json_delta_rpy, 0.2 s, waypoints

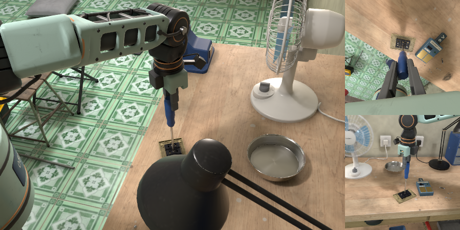R 557 -203 182, 0 0 -100, 4 -100 0, 19. Camera 269 -782 775, 32 65 -69, 87 -49 -5

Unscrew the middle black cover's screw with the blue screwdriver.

{"arm": {"position": {"x": -0.5, "y": -1.5, "z": -8.5}, "rotation": {"roll": 0.0, "pitch": -0.2, "yaw": 0.4}, "grip": 0.00}}
